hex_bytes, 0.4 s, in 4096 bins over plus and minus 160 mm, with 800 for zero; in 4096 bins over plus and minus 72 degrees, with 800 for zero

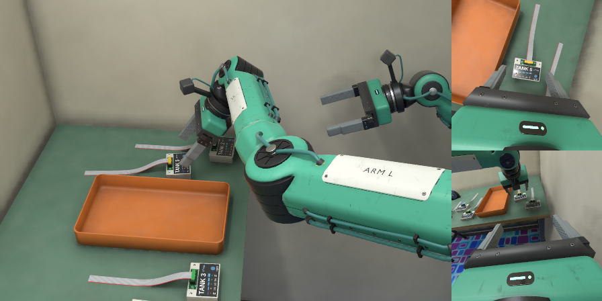R 231 650 926, -94 35 3, 4 2 100, 110. L -83 720 895, -57 82 -5, -8 0 100, 87. Camera 788, 0 63 78, 100 -1 0

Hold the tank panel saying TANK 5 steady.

800800800800800800000837826A91800800800358
